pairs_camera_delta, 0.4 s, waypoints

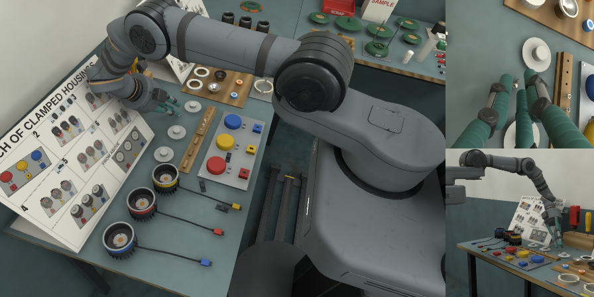R -160 -133 959, 40 12 91, 60 -79 -16, 19. Base. Camera 1521, 10 -62 -78

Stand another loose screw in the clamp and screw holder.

position x=+9 y=+9 z=+15 rotation rx=-0.1 ry=+0.4 rz=+0.5 | base forward=+0 left=+0 turn_left=+0.0
